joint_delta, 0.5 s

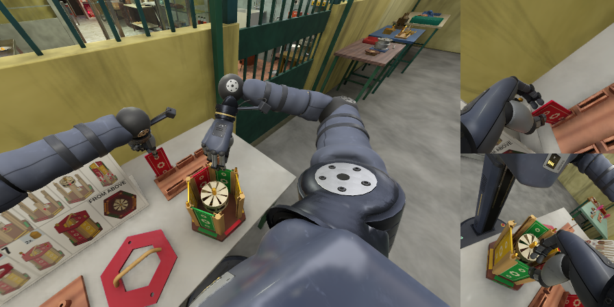R joints 63 71 -57 119 124 -87 -68, 348 -233 208, -3 4 -100, -45 89 5, 14, tips 15 32 124, 24 61 126, 7 61 125, -10 40 66, -21 39 59. L joints 92 2 -97 78 59 -78 83, 590 -91 164, -5 0 -100, -100 -3 5, 16, tips 15 -31 124, 23 -62 125, 6 -63 126, -10 -40 66, -21 -39 59. Torso joints 648. Base. Camera 109 -52 596, 49 -44 -75, -66 -75 0

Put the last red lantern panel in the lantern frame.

R500500500500500500500499t500500500i500500500m500500500r500500500l500500500 L495499497499494504502491t500495500i500504500m500505500r499500500l500500499 B500500500
